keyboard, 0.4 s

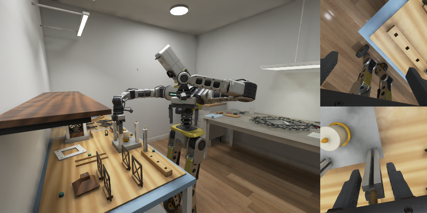R -278 328 947, 0 100 0, 55 0 -83, 42. L 109 194 680, 0 100 0, -92 0 38, 110. Base. Camera 486, 0 17 99, 100 1 0

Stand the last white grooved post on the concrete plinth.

R> d6 r61 s4
